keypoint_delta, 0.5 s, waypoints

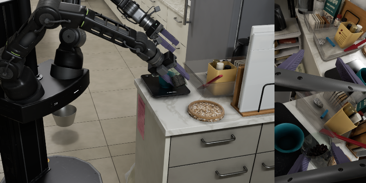R 193 628 1331, 68 69 25, 73 -61 -30, 57. L 187 571 1582, 78 59 -22, -27 0 -96, 92. Camera 1636, 1 46 89, 100 -2 0

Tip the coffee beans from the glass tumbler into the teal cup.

R500500501506495495494504500 L500500500500500500500499500
